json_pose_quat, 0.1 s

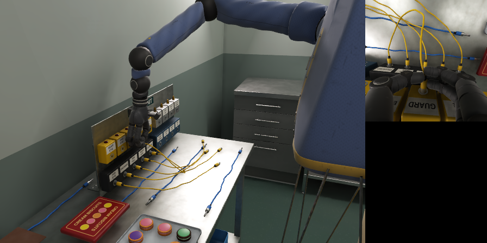R 775 -58 162, 9 0 -100, -5 100 0, 0, tips 0 -15 158, 15 4 159, -15 12 160. Base. Camera 150 938 689, 37 -86 -35, -92 -39 -2
{"arm": {"position": [0.775, -0.058, 0.162], "rotation": [0.043, -0.023, 0.999, -0.001], "gripper": 0.000, "thumb": [0.000, -0.015, 0.158], "index": [0.015, 0.004, 0.159], "middle": [-0.015, 0.012, 0.160]}, "base": [0.000, 0.000, 0.000]}

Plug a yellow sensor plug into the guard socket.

{"arm": {"position": [0.774, -0.058, 0.162], "rotation": [0.042, -0.023, 0.999, -0.001], "thumb": [0.000, -0.008, 0.154], "index": [0.015, -0.001, 0.157], "middle": [-0.015, 0.005, 0.157]}}
